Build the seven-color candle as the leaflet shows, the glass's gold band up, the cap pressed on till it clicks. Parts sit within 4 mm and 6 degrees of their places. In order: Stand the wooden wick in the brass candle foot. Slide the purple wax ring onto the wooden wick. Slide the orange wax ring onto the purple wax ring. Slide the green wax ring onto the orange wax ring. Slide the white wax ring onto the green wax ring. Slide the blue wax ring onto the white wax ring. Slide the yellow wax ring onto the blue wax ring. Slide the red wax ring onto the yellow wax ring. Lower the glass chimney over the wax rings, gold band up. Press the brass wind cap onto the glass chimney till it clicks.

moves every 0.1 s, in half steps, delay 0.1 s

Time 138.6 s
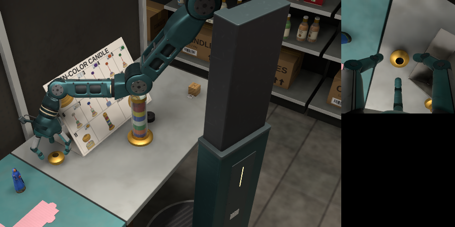C540 R399762512500600500567500574077t500453652i541523652m459523653e476698532

hold
hold
hold
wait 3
R500512500t500501500i499500501m501499500
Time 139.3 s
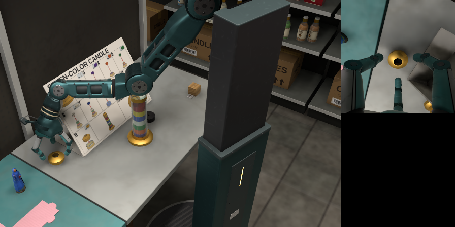C540 R399763513500600500567500574077t500453652i541523652m459523653e477698532

R500524500t500508499i490494499m511494498
R502532500t500502500i498499500m502499500
R500534500t500507499i492495498m508495498
R500530500t500499501i502501501m497502501
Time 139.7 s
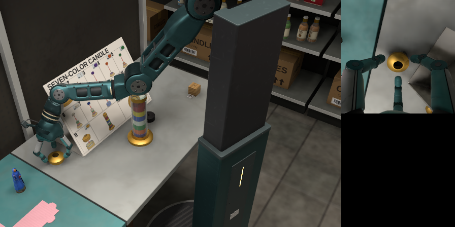C540 R399768513500600500567500574067t500457652i536521652m465520652e476698532

R500520500t500502501i499499501m502499501
R500510500t500504501i497498501m503498501
R500504500
R500502500t500506500i495497500m505497500
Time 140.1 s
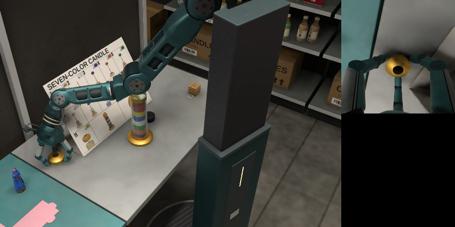C540 R399772513500600500567500574061t500461653i533519653m467519653e475697532

R500502500t500506500i495497500m504498500
Rt500507498i492495498m509495497
Rt500517493i479488491m522487490
Rt500524490i470483485m531482484
